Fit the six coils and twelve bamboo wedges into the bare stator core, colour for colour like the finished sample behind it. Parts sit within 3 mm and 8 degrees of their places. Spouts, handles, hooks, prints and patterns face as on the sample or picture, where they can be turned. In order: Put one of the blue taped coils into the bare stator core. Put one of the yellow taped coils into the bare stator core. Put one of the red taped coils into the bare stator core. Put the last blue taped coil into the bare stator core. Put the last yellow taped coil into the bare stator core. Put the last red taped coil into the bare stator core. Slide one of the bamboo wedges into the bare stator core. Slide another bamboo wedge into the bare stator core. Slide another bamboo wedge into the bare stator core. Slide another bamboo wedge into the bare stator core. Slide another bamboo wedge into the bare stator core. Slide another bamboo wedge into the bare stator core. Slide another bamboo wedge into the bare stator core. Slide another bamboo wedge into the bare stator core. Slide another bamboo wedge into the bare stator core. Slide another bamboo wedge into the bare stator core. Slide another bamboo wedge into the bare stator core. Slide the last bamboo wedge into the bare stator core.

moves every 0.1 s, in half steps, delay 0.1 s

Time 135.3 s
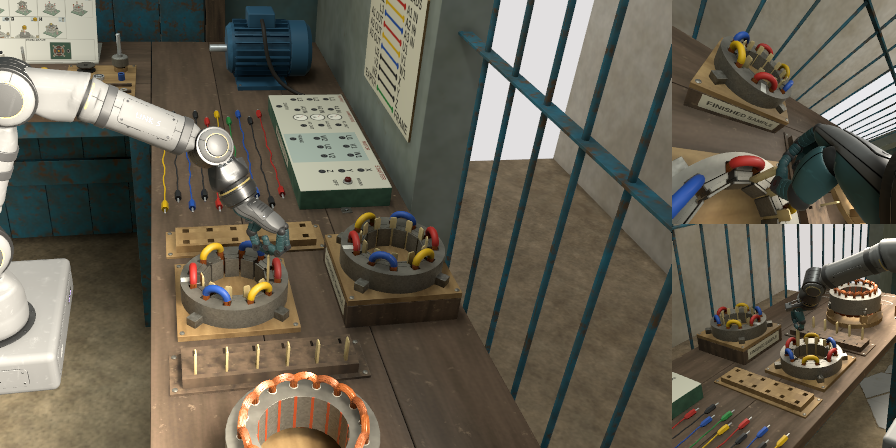C532 R482683509501600500590499457000t514534590i516543591m505536560e384610502

R502534499t503517490i503484489m500500498
Rt504521486i504481485m500500497
hold
Rt504520487i504482486m500500497
hold
R500520500m500500498
R500528500m500501498
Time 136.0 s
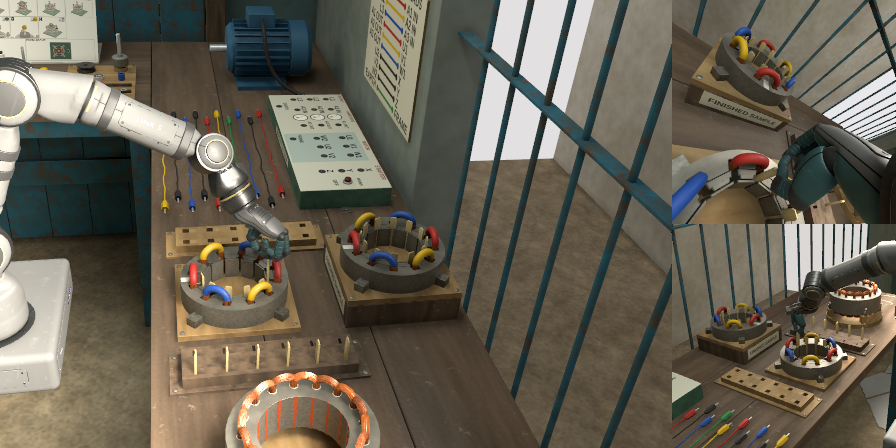C532 R482685509501600501590499456000t514535589i516542590m505536555e385610503

R500538500
R500544497
R500548497m500501499
R500548497
R499548498
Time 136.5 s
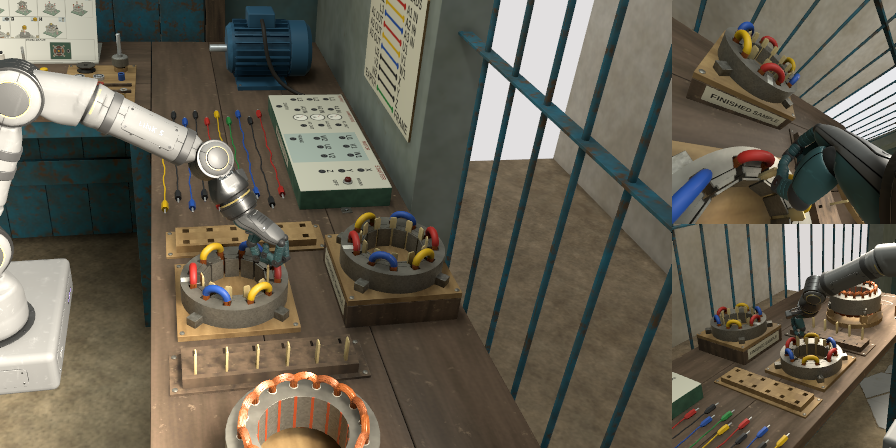C532 R482689509501600501590499457000t514535589i516542590m505537553e386611505

hold
R499528498
hold
hold
R500512497t504517489i504484488m500500501
R500494497t502508496i501493495m500499504
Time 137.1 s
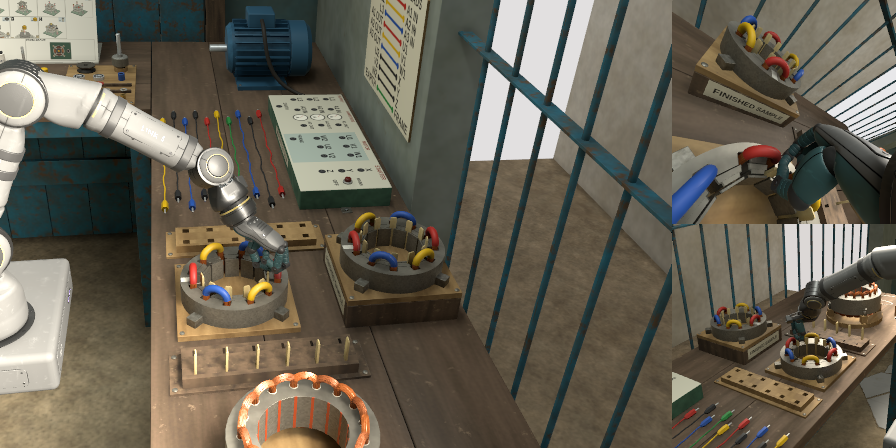C532 R482692509501600501590499457000t514535588i516542590m505538553e387611505

R505470493t501496501i499506501m500498508
R511446485500496500500t500492502i498510502m500500505
R533442458500488500500m500500505
R556458430500480500500i499506501m500500504
R575480409500472500500
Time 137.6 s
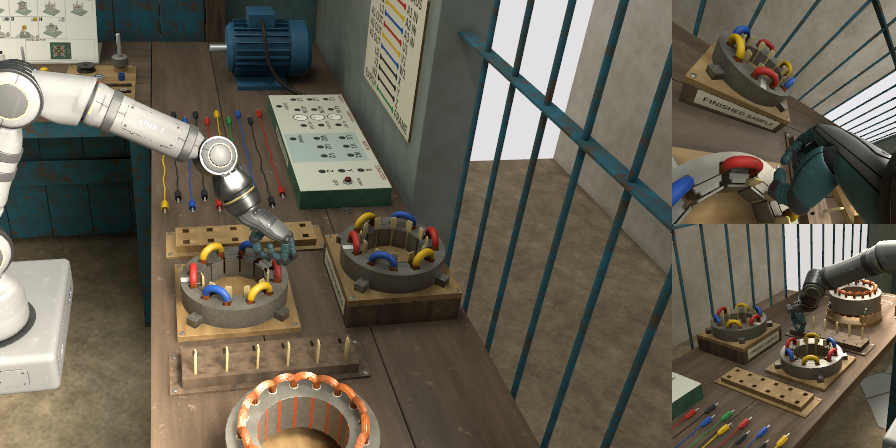C532 R486683503500600500592500462004t514528590i515552592m505537561e387611502

R582492400500468500500
R585498397499464498500t500499500
R585500397499460498500
R579500402499458498500
R572502412502458499500
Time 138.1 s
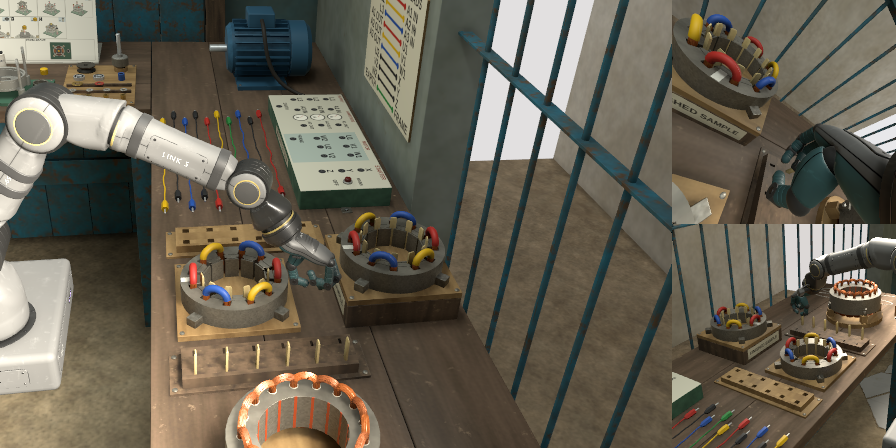C532 R504682482499600500599501487006t514526591i515553592m505536563e402618491

R561506424502460499500
R552512434502464499500
R541518449500468497500
R530524464500474497500
R517524480499482498500
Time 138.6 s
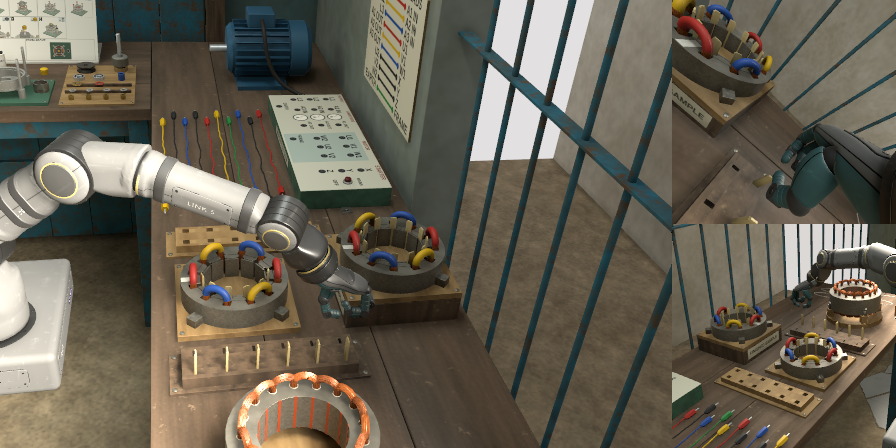C532 R515685469500600500599500514006t514526591i515553592m505536563e413629478

R508520491500490500500
R503512497
R500506497500498500500
hold
R500500500
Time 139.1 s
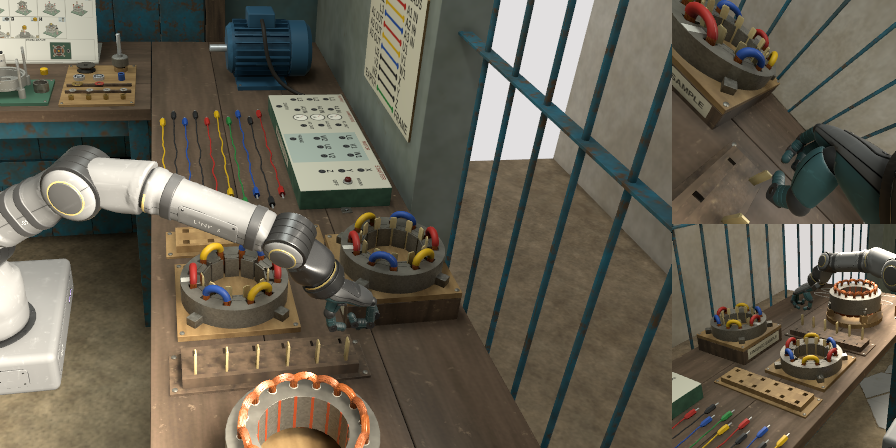C532 R516688467500600500598500519006t514526591i515553592m505536563e415632476

hold
R500502500
R500514500
R500530500t500503500i500497500
R500538500t500505500i500495500
R500538500i500495500
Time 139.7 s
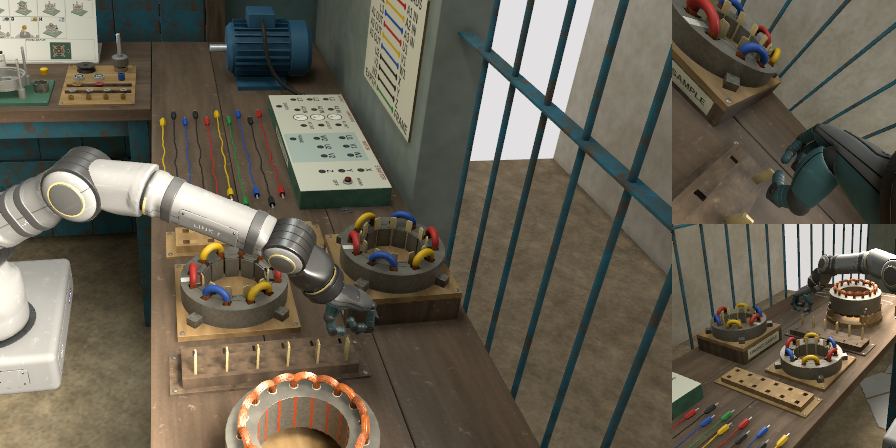C532 R516691467500600500598500518004t514528591i515551592m505536563e415632476

R500526500i501495500
R500514500t501503500i501495500
R500506500i501495499
Rt500503500i500498500
Rt500501499i500498499
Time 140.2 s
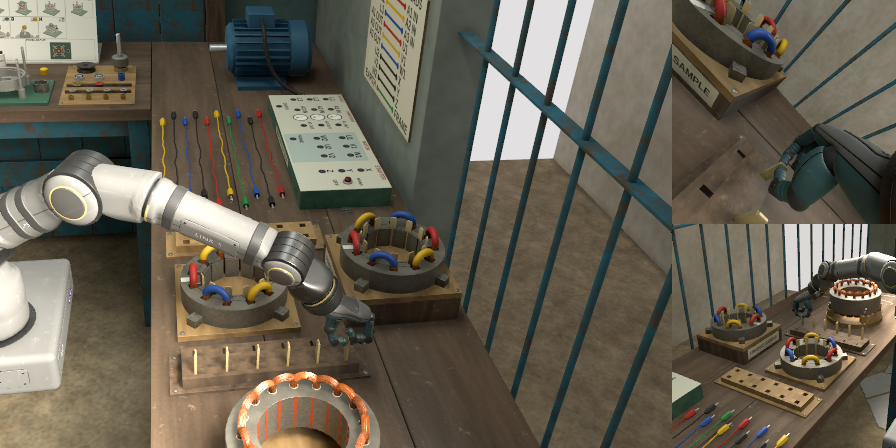C532 R516695467500600500598500518000t515532591i516545592m505536563e416633476

R500498500t500503497i500496497m500500498
R500484500t501505496i501494496m500500497
R500466500
R498440501i501494497m500500497
R495418507500498500500m500500497
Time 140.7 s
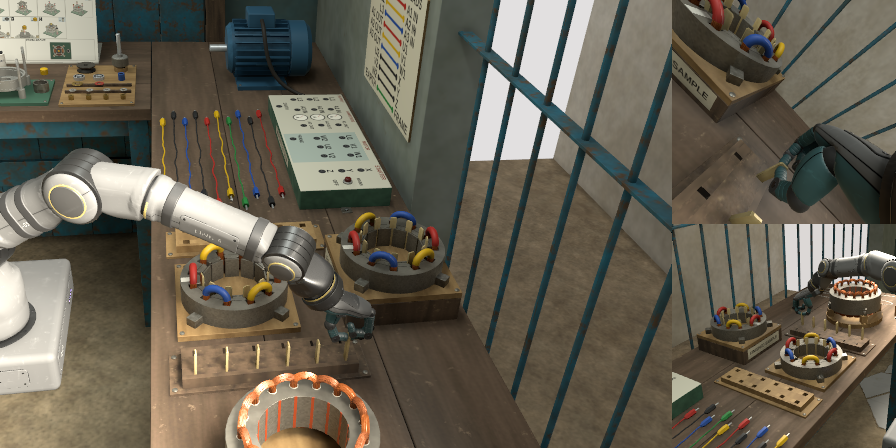C532 R516691467500600500598500518000t515532590i516544591m505537559e415632476

R484400522500496497500
R470398542500494497500t501506497m500500497
R450420570500492497500
R432450593500492497500
R421478608500490497500m500500498
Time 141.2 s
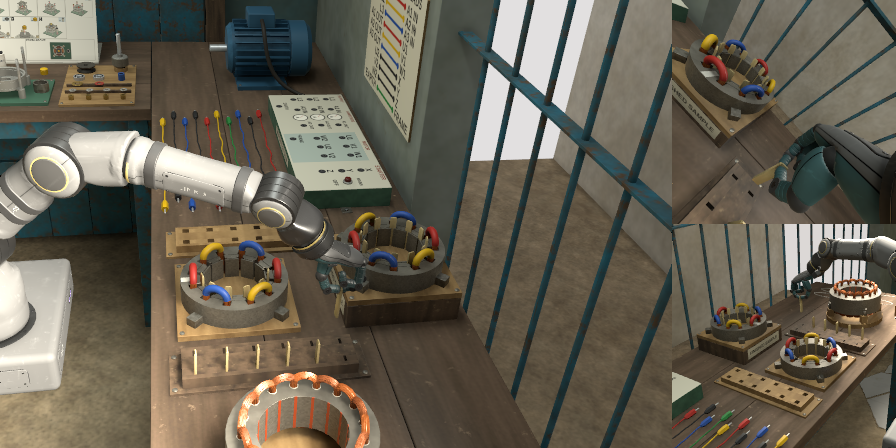C532 R509673478502600500597498523000t515532590i516544592m506537556e406621481

R418492613502488496500
R417498615502488496500
R418500613502488496500m500501498
R421500608500488497500
R428502600502488499500
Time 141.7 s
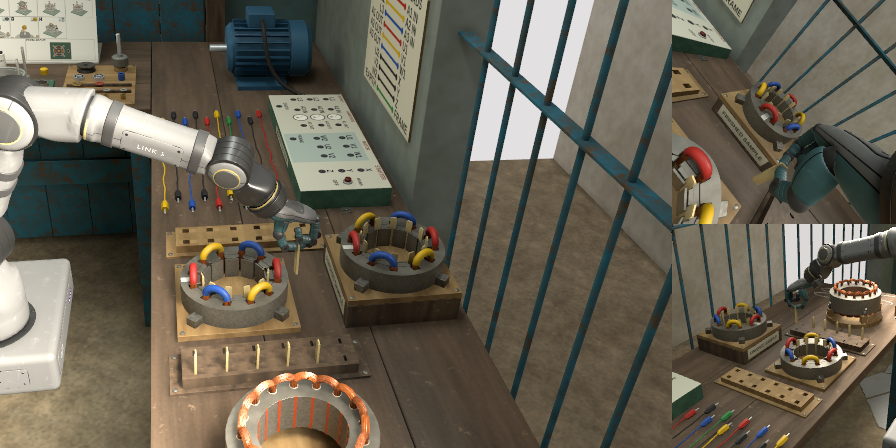C532 R491671503506600501595494531000t515532590i516544592m506537553e388610488

R440510586502490499500
R451522569502492499500
R468534546502494499500
R483542526
R492538509
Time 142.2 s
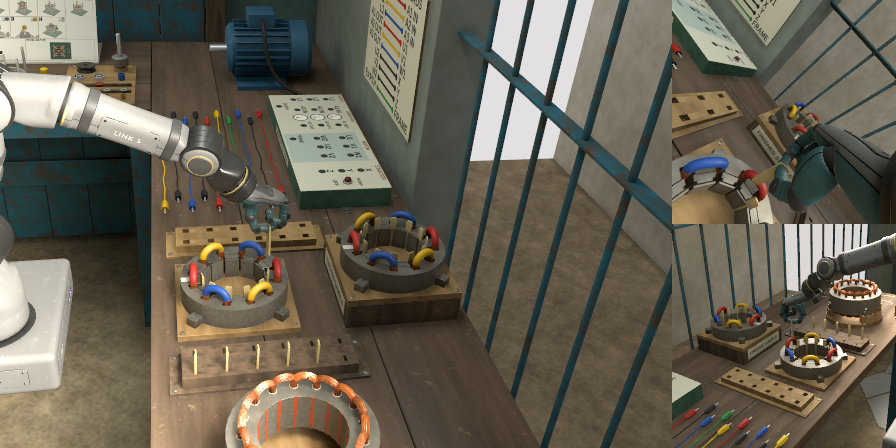C532 R481676517507600502593492536000t515532590i516544592m506538553e381608491

R498528501
R500516500
hold
hold
hold
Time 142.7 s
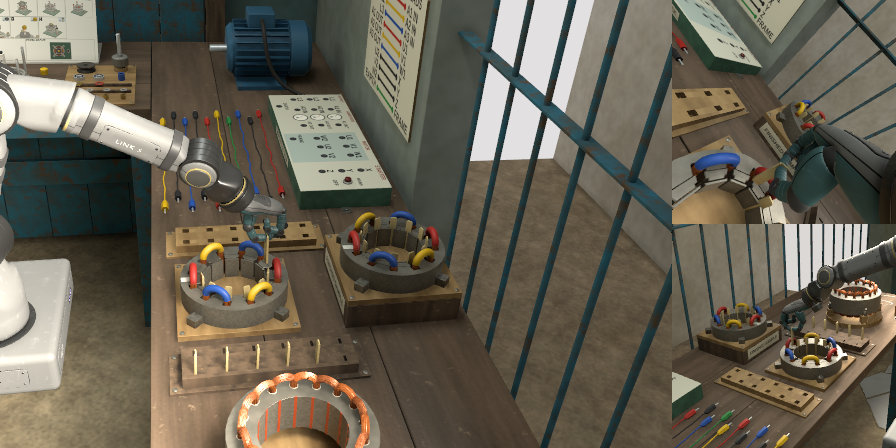C532 R481680517507600503593492536000t515532590i516544592m506538553e382608491

hold
R502506499500496500500
R503512497
R503516497500496500500
R502514499
R502514499500498500500
R502514499
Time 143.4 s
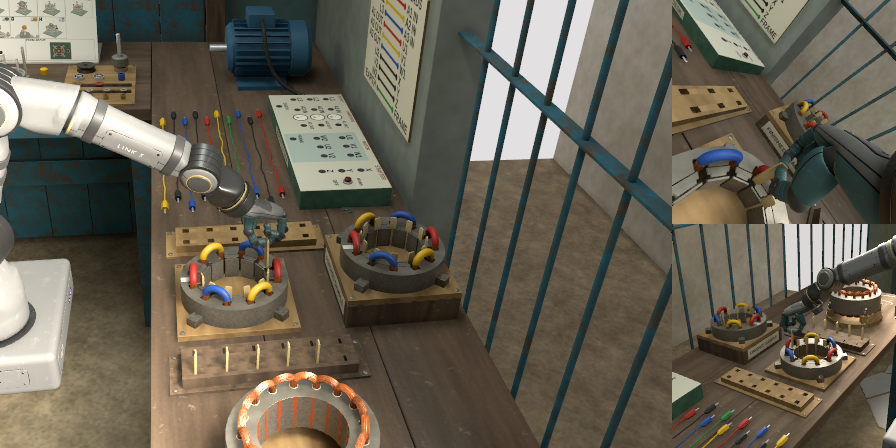C532 R481683517507600503592492539000t515532590i516544592m506538553e383608491

R502516499
R500514500
hold
hold
hold
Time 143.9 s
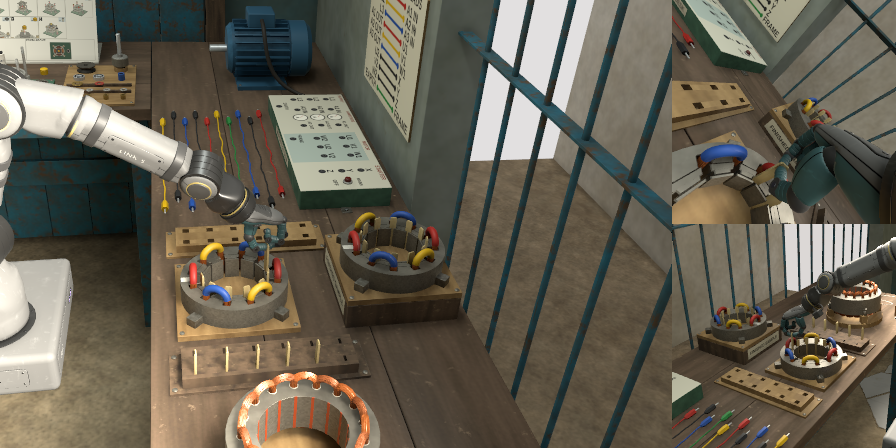C532 R481685517507600503592492539000t515532590i516544592m506538553e384609490

hold
Rt500503499i500497499
Rt500499500i500499500
Ri500501500
Rt500498500i500502500
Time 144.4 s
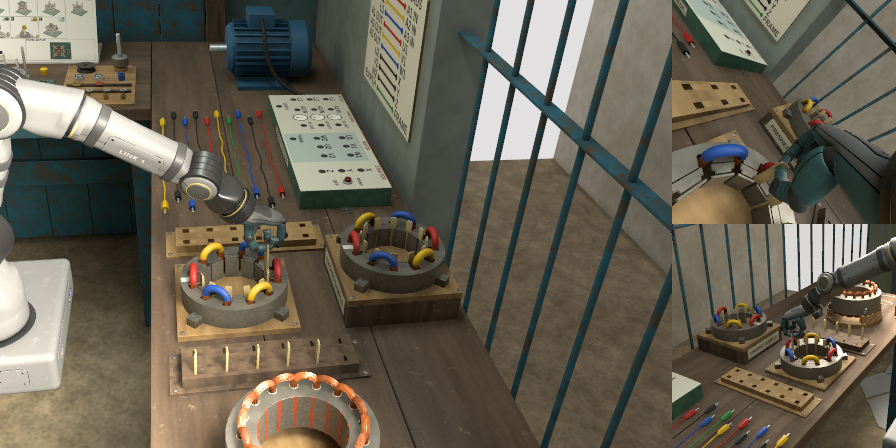C532 R481686517507600503592492539000t515531590i516544592m506538553e384609490

R502500499t500498500i500503500
Rt500497500i499503500
Ri499504500m500500501
Rt500499500m500499505
Ri500503500
Rm500500505
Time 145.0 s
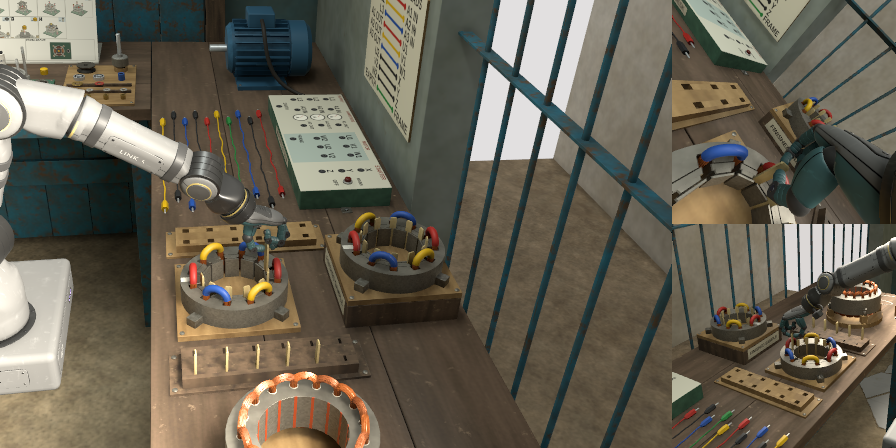C532 R481686517507600503592492539003t514528590i515549592m506537554e384609490

R500498500m500500505
R500494500m500500505
R500486500
R502476499
R500476500498494501500t500505501i500495500
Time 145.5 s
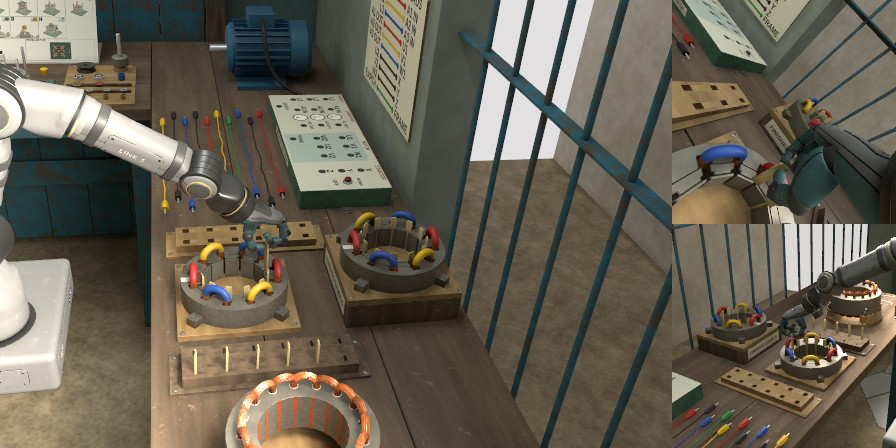C532 R481684517507600503592492539004t514528590i515551592m506537562e384608491

R500482500498482504500
R500490500497472505500t500504500i500494499
R502496499498466507500t500504500i501494499
R501498502498466507500
R503500500497468505500t500503500
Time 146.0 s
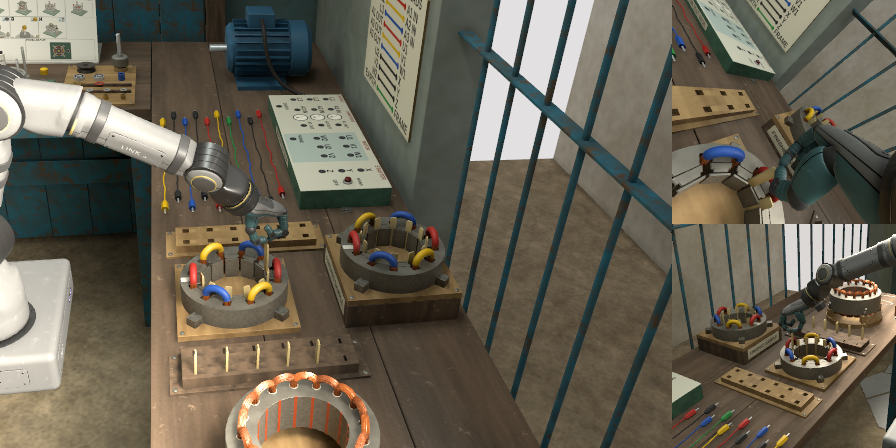C532 R481681517504600502585496553000t514533591i516544592m506537562e386609489

R500502500497472505500t500501499i500498499
R502504499498476504500t501502498i501497498m500500498
R502508499500484503500m500500497
R502516499
R500524500m500500497
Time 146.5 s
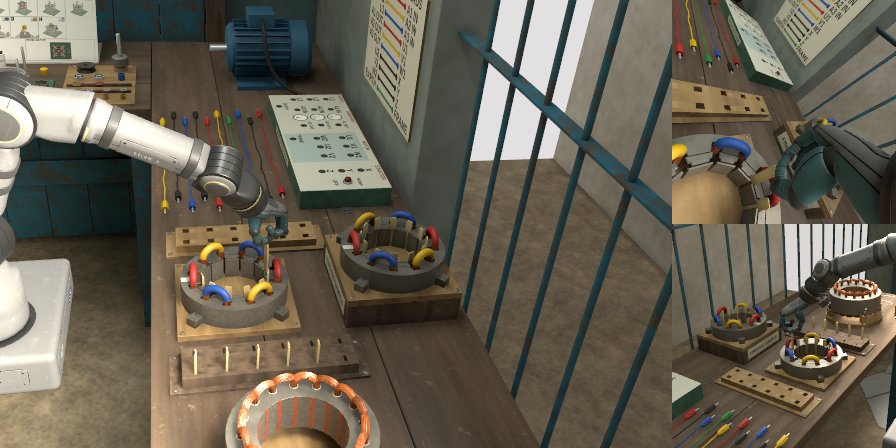C532 R481682517500600500574499567000t515534590i517543591m506537561e390611488

R500534500t500506497i500495497
R500536500498500501500t502514493i502488493
Rt504520487i504482487m500500498
Rt504521487m500500497
R500520497i504482486
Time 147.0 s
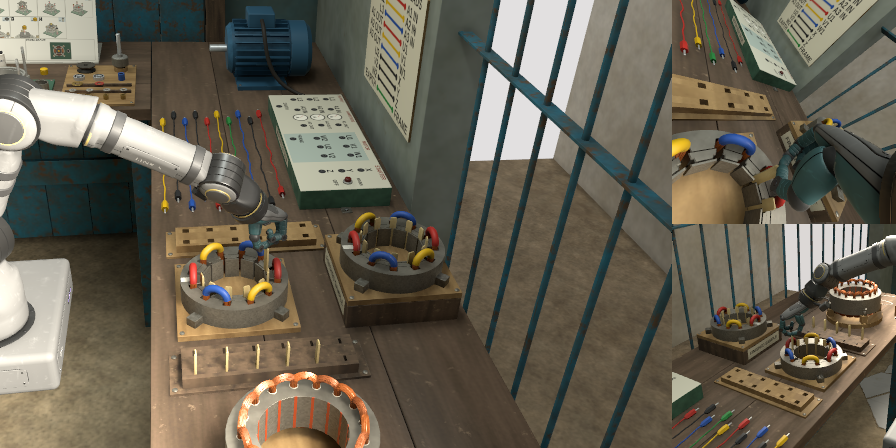C532 R481685517501600500573499568000t514534589i516542590m506537557e391611487

Rm500500498
Rm500500498
R502522499m500501498
R502532499
R502542499
R500548497
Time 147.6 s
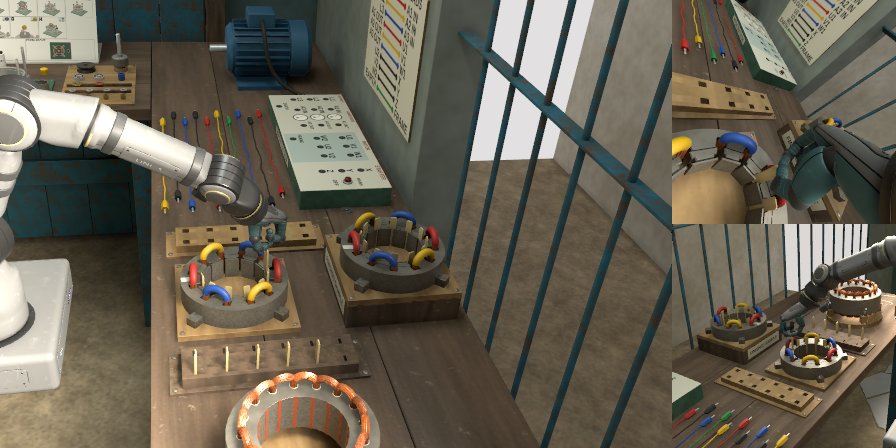C532 R481686517501600500573499568000t514535589i516542590m506538553e391611487

R500548497
R500548497
R502542499
R502534499
hold
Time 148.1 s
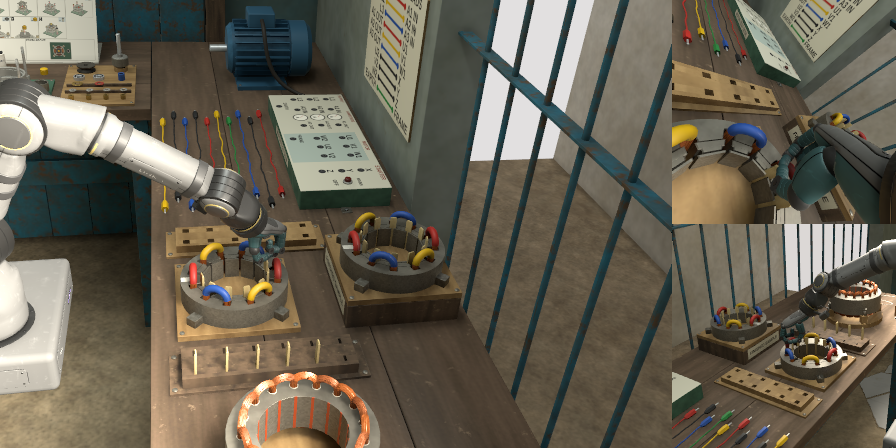C532 R481692517501600500573499568000t514534589i517542590m506538553e394612486

hold
R502512499t504520487i504482487
R500494497t503514492i503488492m500500502
R503468492t501502499i500500499m500499506
R510444478500504500500t500493501i498509501
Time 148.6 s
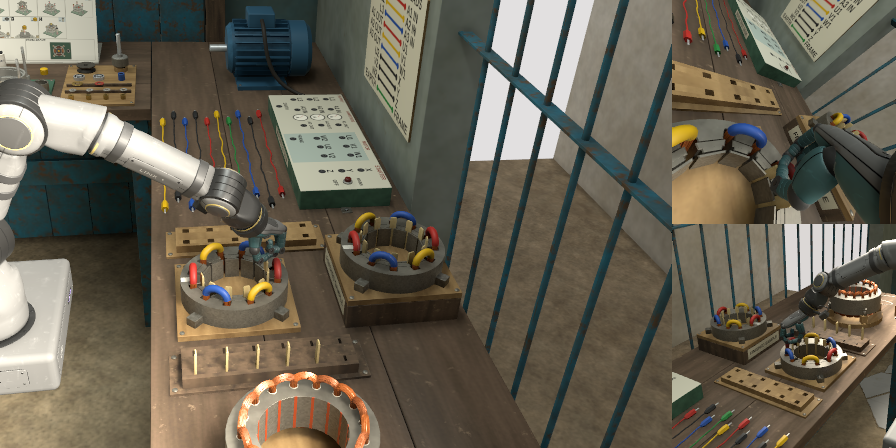C532 R481690517500600500573500568000t514534589i516542590m506537555e393612487

R525442447500510500500t500492501i498510501
R539460413500516500500
R551482387500524500500m499500502
R554494376500530500500m499500504
R556498375500534500500m500500502
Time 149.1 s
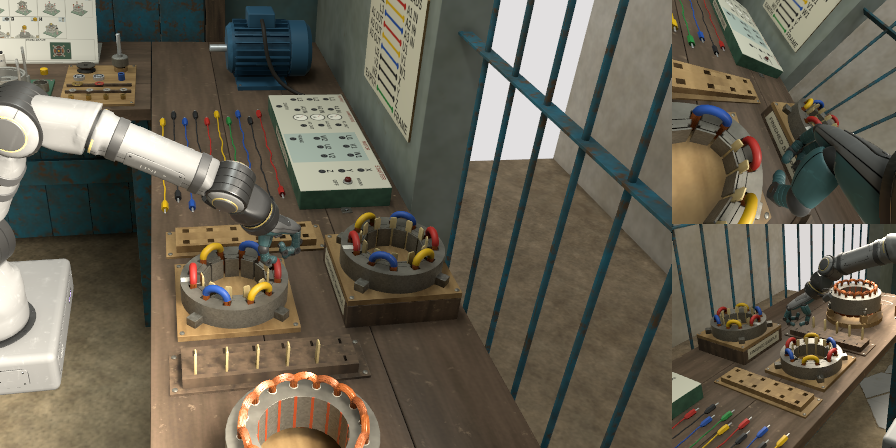C532 R489682499500600500581500558005t514527590i515552591m505537561e394613484

R554500376500536500500m500500502
R552500383500538500500
R549502392500538500500
R544506404500536500500
R537510418499534498500
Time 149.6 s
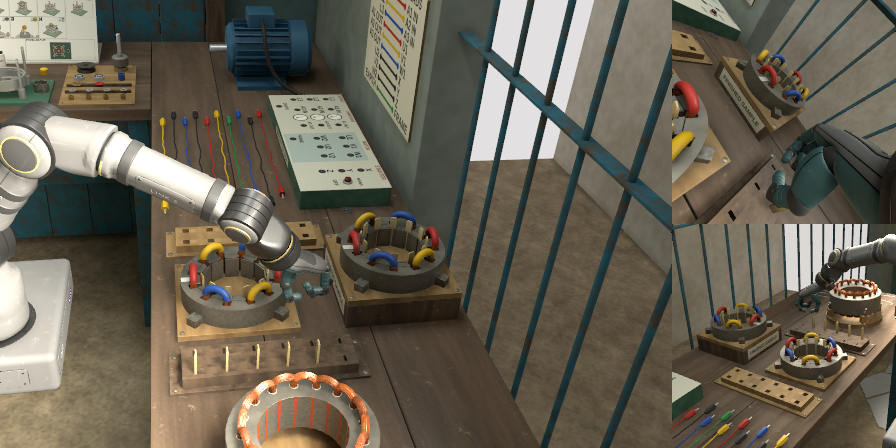C532 R500682475500600501594500534006t514526590i515553591m505536562e402619479

R529518438499528498500
R520524456499522498500
R512526474500514500500
R505520488500508500500
R502512496
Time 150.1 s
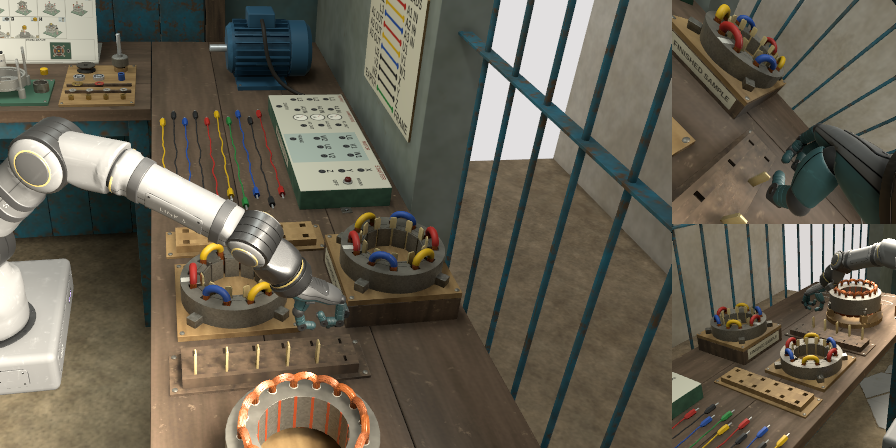C532 R504687465500600501598500519006t514526590i515553591m505536562e406622477

hold
R500502500
hold
hold
R500516500
R500530500t500503500i500498500
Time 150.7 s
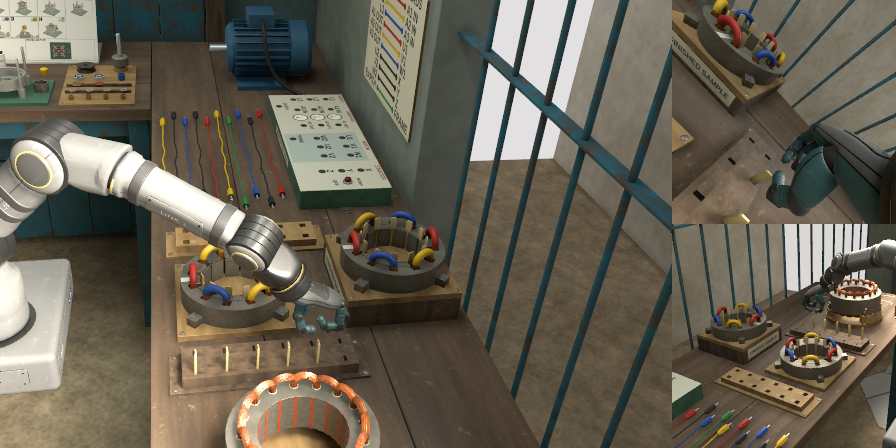C532 R504688465500600500598500519006t514526590i515553591m505536562e406622477

R501540502t500505500i500495500
R501538502
R501528502i500495500
R500516500t500502500i500495500
Rt500502500i500495500
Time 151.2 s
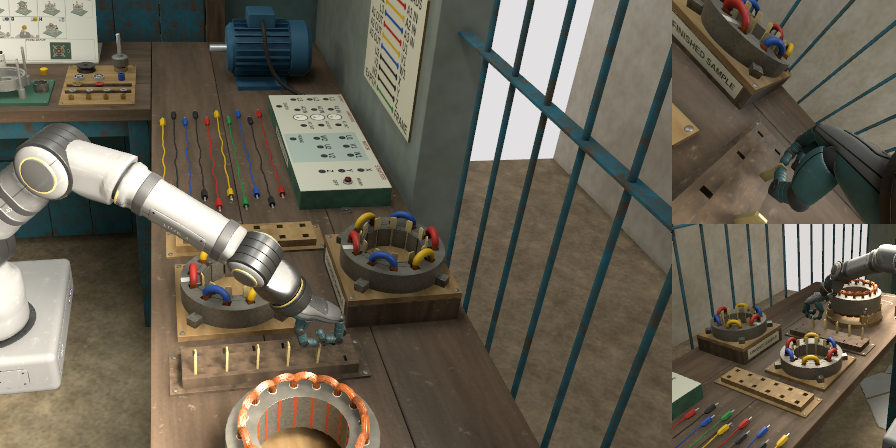C532 R505695465500600501598500519000t514531590i515547592m505536562e407624476

Rt501503500i501495500
Rt500500499i500499499
R502498499t501503497i501497497m500500498
R502486499t501505496i501495496m500500497
R500470500t501505497
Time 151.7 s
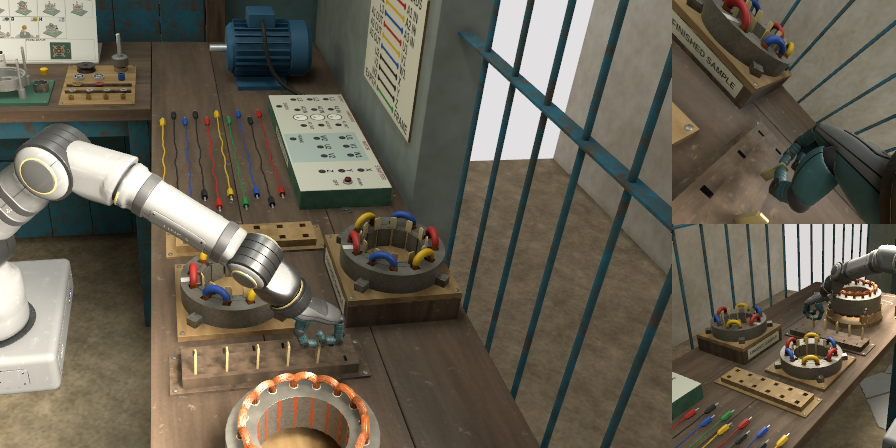C532 R505695465500600501598500519000t515532590i516544591m505537561e408624476

R498446501500498500500t501505498m500500497
R497426505500494500500m500500497
R492408518499488498500
R483400536500484497500m500500497
R468416564502478499500
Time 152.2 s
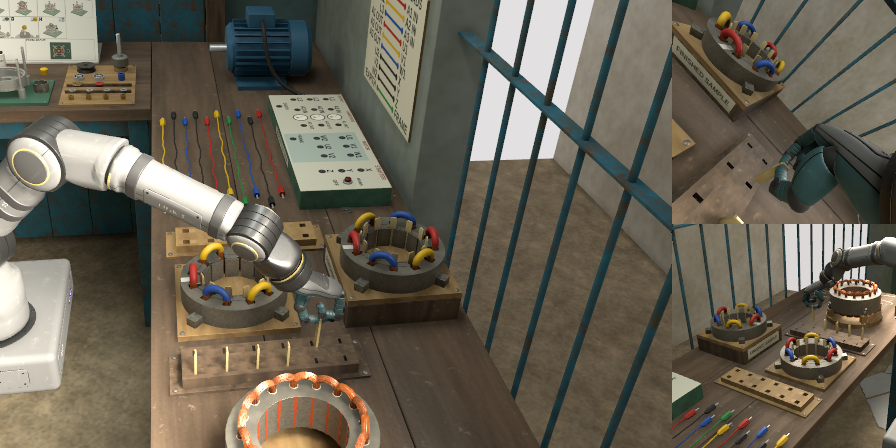C532 R503679468501600500597499524000t515532590i516544591m505537557e403620478

R457440588503472497500
R447470607503468497500m500500498
R444486615502466496500
R440496618503464497500
R442500616502462499500m500501499
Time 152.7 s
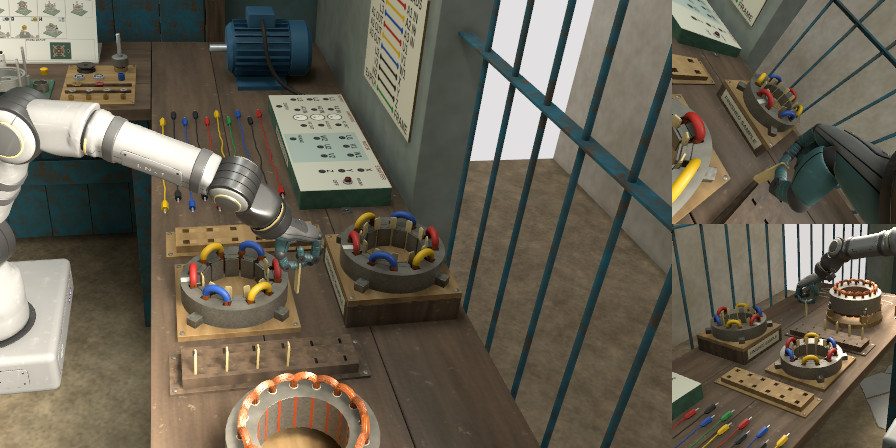C532 R492671490503600502589496546000t515532590i516544591m505537554e392612483

R442500616503462497500
R444500615503462497500
R447500607503464497500
R452502597502466499500
R460512582502470499500
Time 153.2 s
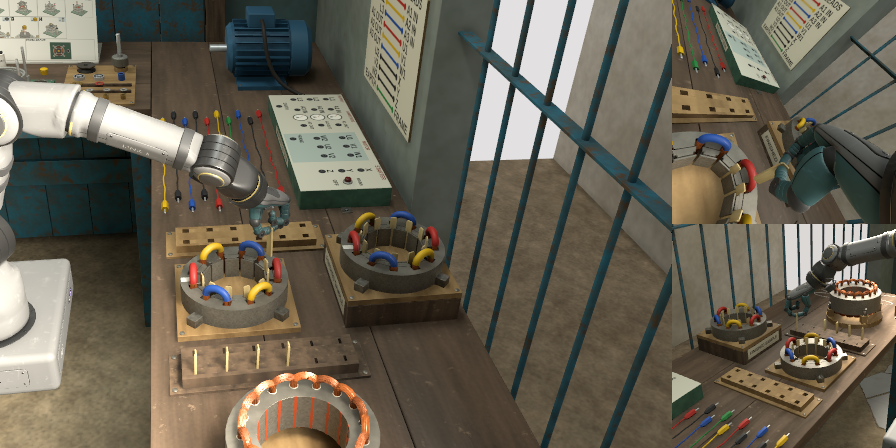C532 R481671512505600504575494566000t515532590i516544591m505538553e386609487

R468526564502474499500
R482536540502480499500
R491540521502486499500
R497536508502492499500
R500526500
